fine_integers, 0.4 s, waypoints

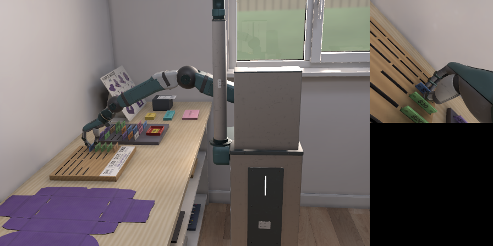R 108 783 48, 7 11 -99, 0 99 11, 9, tips 14 35 125, 23 59 126, 7 59 125. Base. Camera -1541 95 698, 94 14 -31, 13 -99 -4
10769,78301,4822,41,30710,1679,944,1435,3461,12497,2345,5897,12554,654,5913,12545,0,0,0

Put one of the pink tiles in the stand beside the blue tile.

9650,75440,7206,55,30834,1903,943,1415,3414,12500,2358,5956,12569,655,5852,12548,-12,0,-2
